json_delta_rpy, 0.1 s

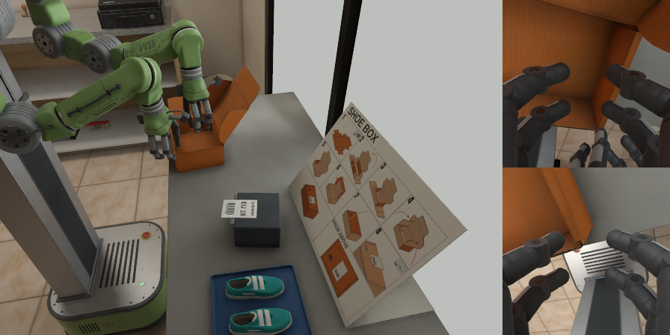R 371 -126 99, 9 15 -98, -28 -94 -17, 34, tips 18 -25 146, 18 25 147, -18 25 147, -18 -24 146. L 466 -57 129, 1 -10 -99, 31 -94 10, 28, tips 19 23 146, 18 -22 146, -18 -22 146, -18 22 146. Base. Camera 483 -938 658, 12 77 -63, 98 -18 -2

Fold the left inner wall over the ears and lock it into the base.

{"right": {"position": {"x": 7.4, "y": 2.6, "z": 0.1}, "rotation": {"roll": -1.3, "pitch": 0.8, "yaw": 2.5}, "grip": 0.28}, "left": {"position": {"x": -3.8, "y": 9.9, "z": 1.9}, "rotation": {"roll": 1.8, "pitch": 0.8, "yaw": 3.4}, "grip": 0.24}}
